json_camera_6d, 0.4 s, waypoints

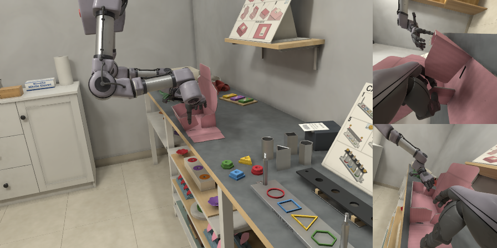R 24 -45 1384, 1 74 67, 20 -66 72, 83, tips 15 -2 124, 25 96 125, 5 96 126, -15 96 122, -38 95 107. L 50 -88 1674, 78 60 15, -18 -2 98, 0, tips 15 -37 108, 21 -49 109, 5 -45 63, -12 -43 56, -28 -41 51. Base. Camera 1318, -8 -94 -33
{"right": {"position": [0.024, -0.045, 1.384], "rotation": [-0.980, -0.128, 0.150, 0.197, -0.661, 0.724], "gripper": 0.083, "thumb": [0.015, -0.002, 0.124], "index": [0.025, 0.096, 0.125], "middle": [0.005, 0.096, 0.126], "ring": [-0.015, 0.096, 0.122], "little": [-0.038, 0.095, 0.107]}, "left": {"position": [0.050, -0.088, 1.674], "rotation": [-0.596, 0.798, -0.091, -0.176, -0.020, 0.984], "gripper": 0.000, "thumb": [0.015, -0.037, 0.108], "index": [0.021, -0.049, 0.109], "middle": [0.005, -0.045, 0.063], "ring": [-0.012, -0.043, 0.056], "little": [-0.028, -0.041, 0.051]}, "base": [0.000, 0.000, 0.000]}

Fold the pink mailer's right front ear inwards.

{"right": {"position": [0.038, -0.033, 1.382], "rotation": [-0.913, 0.213, -0.348, -0.391, -0.701, 0.597], "gripper": 0.083, "thumb": [0.015, -0.002, 0.124], "index": [0.025, 0.097, 0.125], "middle": [0.005, 0.096, 0.125], "ring": [-0.015, 0.096, 0.122], "little": [-0.039, 0.096, 0.106]}, "left": {"position": [0.050, -0.085, 1.675], "rotation": [-0.598, 0.796, -0.094, -0.177, -0.017, 0.984], "gripper": 0.001, "thumb": [0.022, -0.051, 0.100], "index": [0.020, -0.035, 0.098], "middle": [0.005, -0.045, 0.063], "ring": [-0.012, -0.043, 0.056], "little": [-0.028, -0.041, 0.051]}, "base": [0.000, 0.000, 0.000]}
